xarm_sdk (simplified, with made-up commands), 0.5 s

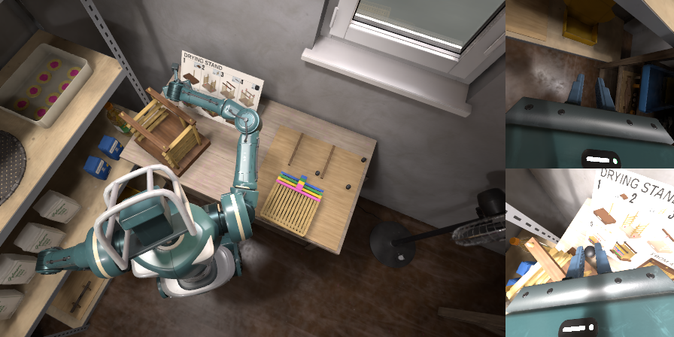R 668 -112 795, 66 1 -75, 4 -100 2, 20. L 183 340 317, 62 13 -77, 63 -66 40, 22. Base. Camera -163 -210 1850, 34 -10 -93, -27 -96 0
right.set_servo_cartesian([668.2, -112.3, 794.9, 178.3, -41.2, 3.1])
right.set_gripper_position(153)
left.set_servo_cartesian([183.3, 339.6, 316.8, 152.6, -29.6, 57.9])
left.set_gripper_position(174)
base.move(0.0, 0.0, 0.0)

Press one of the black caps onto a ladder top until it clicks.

right.set_servo_cartesian([704.2, 4.2, 831.8, 179.3, -41.5, 19.5])
right.set_gripper_position(7)
left.set_servo_cartesian([183.2, 339.8, 316.7, 152.6, -29.6, 57.9])
